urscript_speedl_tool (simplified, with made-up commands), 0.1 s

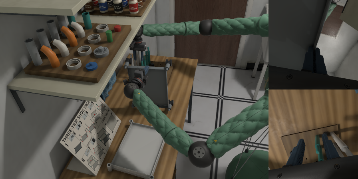R -73 1058 1574, -3 99 -14, -96 2 29, 40. L -16 925 1266, 44 -3 90, -3 -100 -2, 3. Base. Camera 1298, -6 65 76, 100 10 0

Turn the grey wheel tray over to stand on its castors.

right: speedl(in_tool([-0.096, 0.185, -0.068, -0.03, -0.37, 0.04]), a=5)
right: rq_move(162)
left: speedl(in_tool([-0.001, 0.026, -0.037, 0.70, -0.06, -0.12]), a=5)
left: rq_move(255)
set_base([0.000, 0.000, 0.00])
